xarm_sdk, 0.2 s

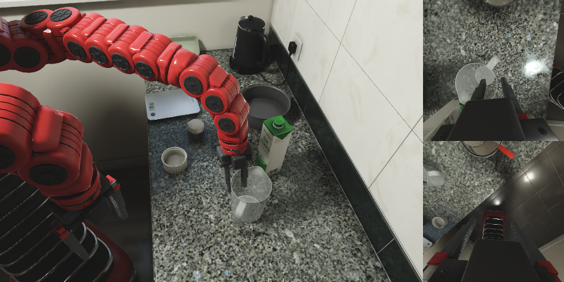R 591 59 374, 0 0 -100, 0 -100 0, 80. L 675 395 180, 18 -8 -98, -60 -80 -5, 34. Camera 879 -21 891, -37 54 -75, 81 58 1
right.set_servo_cartesian([591.1, 59.4, 374.2, 179.9, 0.2, 0.1])
right.set_gripper_position(850)
left.set_servo_cartesian([674.9, 395.2, 180.3, -177.3, -11.2, -37.7])
left.set_gripper_position(366)

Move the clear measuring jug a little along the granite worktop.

right.set_servo_cartesian([591.4, 59.5, 374.3, 180.0, 0.1, 0.1])
left.set_servo_cartesian([671.0, 395.6, 178.3, -177.7, -10.1, -37.7])
